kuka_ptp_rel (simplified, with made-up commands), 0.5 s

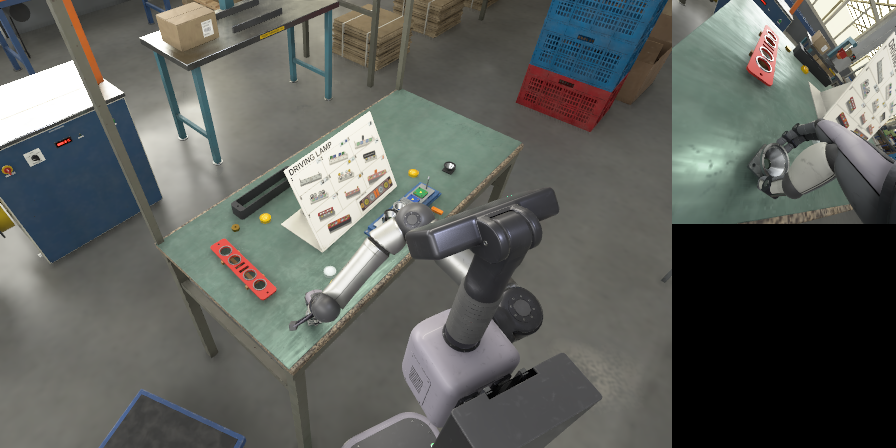R joints 107 -11 57 100 -113 -72 130, 409 150 829, 0 0 -100, 98 -18 0, 44, tips 12 10 105, 20 67 105, 5 66 106, -8 34 55. Torso joints 744. Base. Camera -205 386 1915, 61 -30 -74, -43 -90 1

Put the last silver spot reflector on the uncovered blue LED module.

GRIP(24.9)
SET_thumb({thumb_x 2.0, thumb_y 19.6, thumb_z -3.9})
SET_index({index_x -0.8, index_y -9.6, index_z -1.9})
SET_middle({middle_x -0.1, middle_y -9.3, middle_z -2.9})
SET_ring({ring_x 0.0, ring_y -0.1, ring_z -2.5})
